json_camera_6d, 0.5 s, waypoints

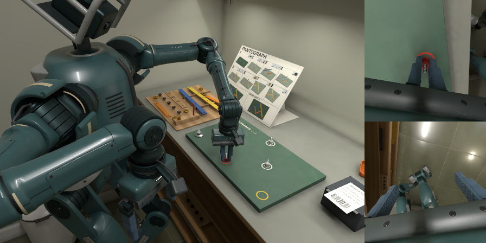R -60 188 554, 2 85 52, -58 44 -69, 110. L 165 137 1006, 3 86 52, -100 4 -1, 14. Base. Camera 676, -3 -86 -52
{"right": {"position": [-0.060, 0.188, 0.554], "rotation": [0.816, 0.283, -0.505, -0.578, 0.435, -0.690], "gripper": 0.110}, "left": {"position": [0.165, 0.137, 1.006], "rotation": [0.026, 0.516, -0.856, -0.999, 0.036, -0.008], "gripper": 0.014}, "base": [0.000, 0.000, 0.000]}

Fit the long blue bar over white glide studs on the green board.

{"right": {"position": [-0.060, 0.188, 0.554], "rotation": [0.816, 0.283, -0.505, -0.578, 0.435, -0.690], "gripper": 0.110}, "left": {"position": [0.165, 0.138, 1.006], "rotation": [0.026, 0.516, -0.856, -0.999, 0.035, -0.009], "gripper": 0.025}, "base": [0.000, 0.000, 0.000]}
